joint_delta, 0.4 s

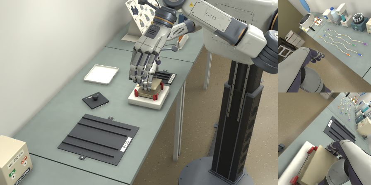R joints -58 10 36 135 63 -56 -48, 195 -346 95, 3 1 -100, 93 36 4, 96, tips 15 -13 123, 21 100 124, 4 99 125, -12 100 121, -28 92 108. L joints 99 10 -69 78 60 -98 60, 625 -14 517, 0 0 -100, -100 0 0, 96, tips 15 12 123, 21 -106 124, 4 -106 125, -13 -107 122, -28 -104 102. Torso joints 858. Base. Camera 1282 550 1051, -60 -54 -58, -66 75 -2

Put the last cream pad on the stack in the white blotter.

R504501495494497501500486t499517504i500492501m500494500r500498500l500500500 L500499500499500500500500 B500500500
